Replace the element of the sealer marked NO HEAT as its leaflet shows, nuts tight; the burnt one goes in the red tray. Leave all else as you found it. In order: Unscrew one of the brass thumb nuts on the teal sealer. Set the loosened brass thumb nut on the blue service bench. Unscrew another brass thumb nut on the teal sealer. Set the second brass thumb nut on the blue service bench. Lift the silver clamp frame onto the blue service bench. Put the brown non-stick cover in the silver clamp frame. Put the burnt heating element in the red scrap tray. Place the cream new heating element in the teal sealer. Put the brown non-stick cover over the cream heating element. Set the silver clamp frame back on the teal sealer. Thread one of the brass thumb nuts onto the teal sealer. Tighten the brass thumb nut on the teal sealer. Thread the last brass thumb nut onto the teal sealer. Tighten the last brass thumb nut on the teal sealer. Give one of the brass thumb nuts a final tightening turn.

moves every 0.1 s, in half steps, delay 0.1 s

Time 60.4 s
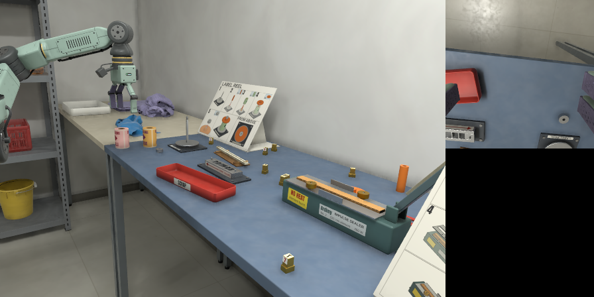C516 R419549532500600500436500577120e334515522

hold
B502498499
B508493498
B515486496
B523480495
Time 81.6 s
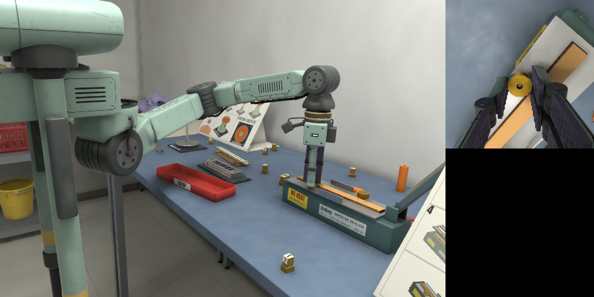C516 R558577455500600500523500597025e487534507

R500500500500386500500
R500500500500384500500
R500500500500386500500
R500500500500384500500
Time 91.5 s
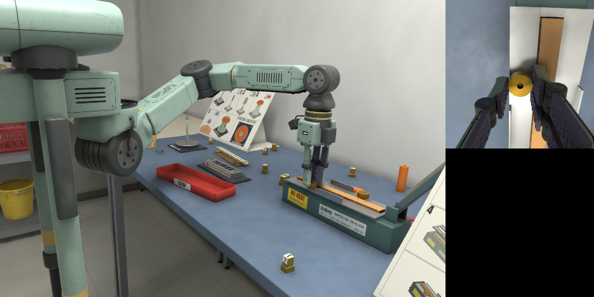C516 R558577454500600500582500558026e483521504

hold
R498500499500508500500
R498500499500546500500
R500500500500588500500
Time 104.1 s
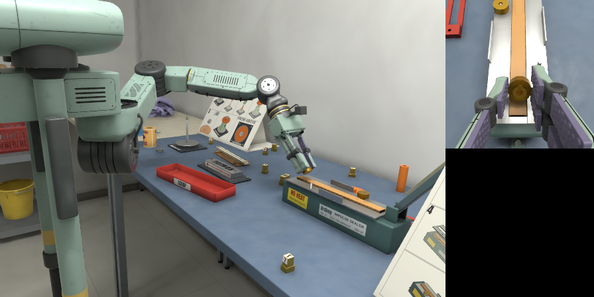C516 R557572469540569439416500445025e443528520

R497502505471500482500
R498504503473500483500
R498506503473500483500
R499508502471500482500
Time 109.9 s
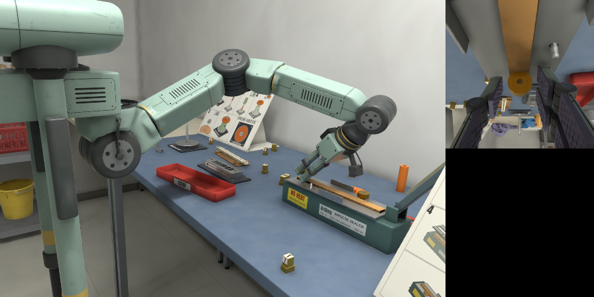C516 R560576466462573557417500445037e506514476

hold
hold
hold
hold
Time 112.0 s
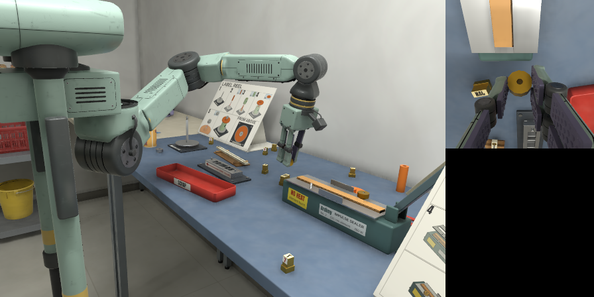C516 R545570477493599512416501446025e466518512

R458512540470500483500
R460514536470500483500
R462524533471500482500
R470538528471500482500
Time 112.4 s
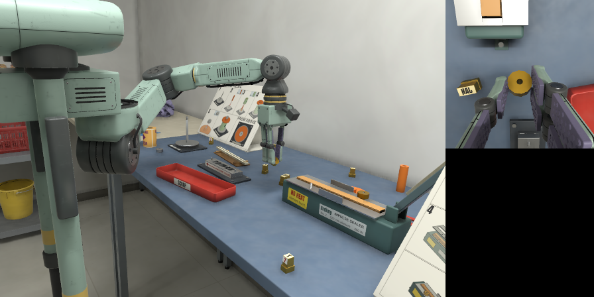C516 R536572486507599490416500445025e445530521

R481558519473500483500
R492572509475500484500
R498568503480500487500
R499558502485500490500
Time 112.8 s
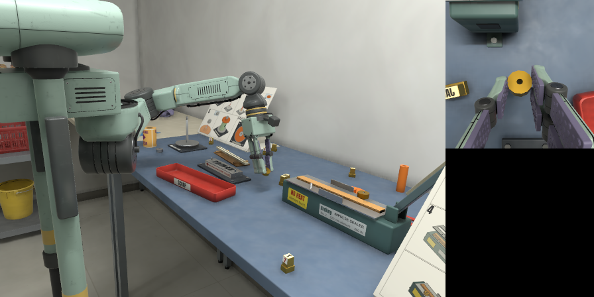C516 R532586489520594470416500445025e433550525

R499540502492500495500
R499526502495500497500
R498520499
R498516499
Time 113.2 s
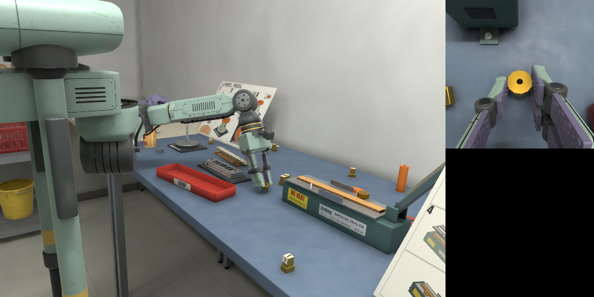C516 R532594490523590464416500445025e430556525

R500508500
hold
hold
R502502501500500500511
hold
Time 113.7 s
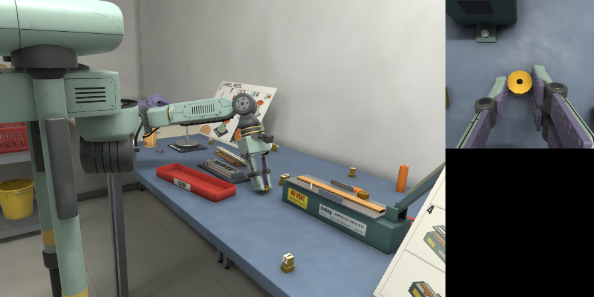C516 R532595489523591464416500445025e430557525

R500502500
hold
hold
hold
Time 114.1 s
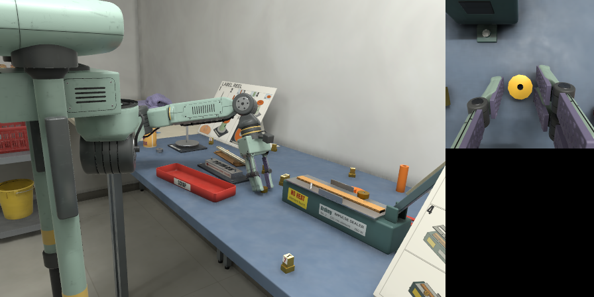C516 R532595489523591464416500445035e430557525

hold
hold
R500492500507500504500
R499482502515500510500
R499474502524500515500
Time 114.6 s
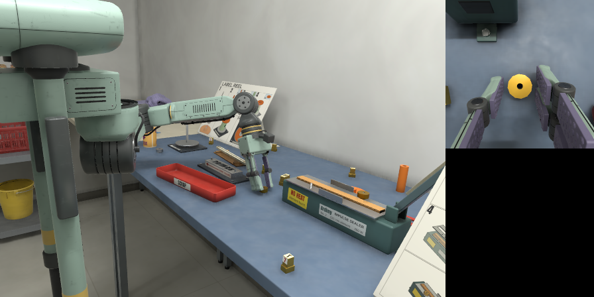C516 R532594490520593469416500445036e432552525

R499468502527500517500
R499466502529500518500
R498464503529500518503
R499458502525506516500
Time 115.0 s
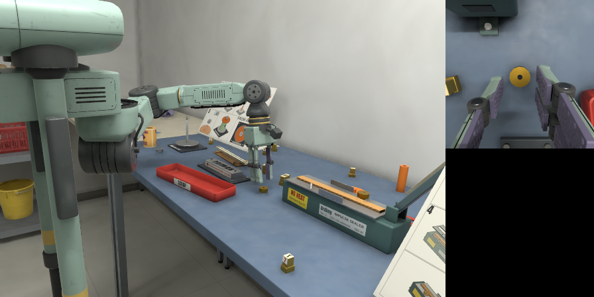C516 R532585490505600492416500446038e442537523

R500446500522516514500
R504426498513534506500
R512414489503552502500
R536434466502570501500
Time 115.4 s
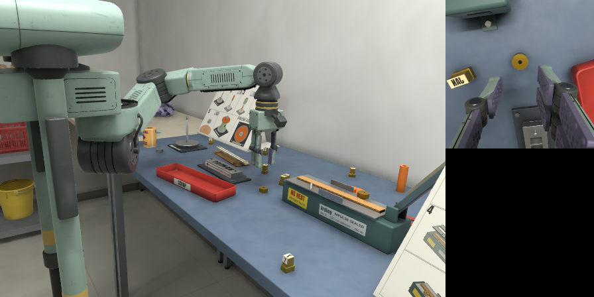C516 R533571489501600499406500467039e449527520

R561466441502582501500
R576488429500586500500
R575498429500582500500
R577500428500582500500
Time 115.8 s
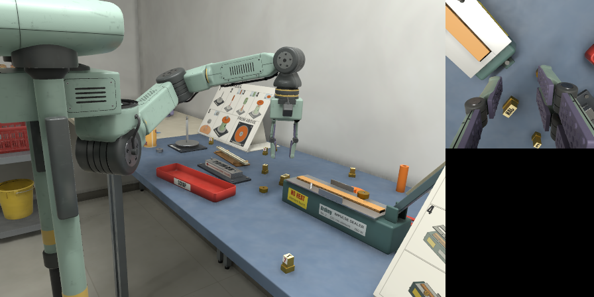C516 R548566475500600500404500529039e469528514

R575500429501580498500
R578502426499584497500e585502452
R575502429498582499500e576486444
R577500428498582499500e577490438
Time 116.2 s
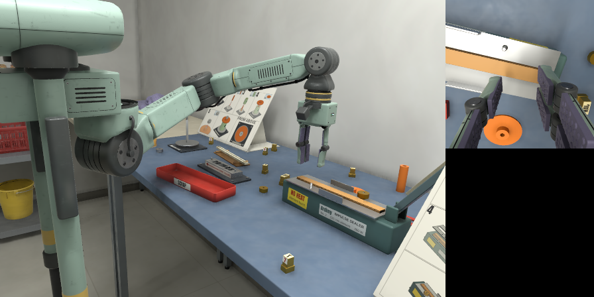C516 R564566460499600500439500579039e489527504

R575500429499580497500
R575500429499580497500
R574502431501580498500
R558516447501570498500
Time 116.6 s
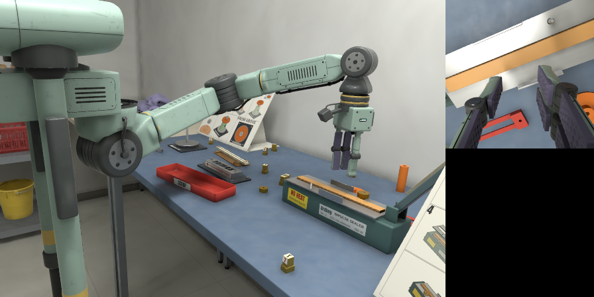C516 R581566444499600500495500600039e506529488

R537530464499554497497
R520538484499534497500
R507536497499516497500
R500532500
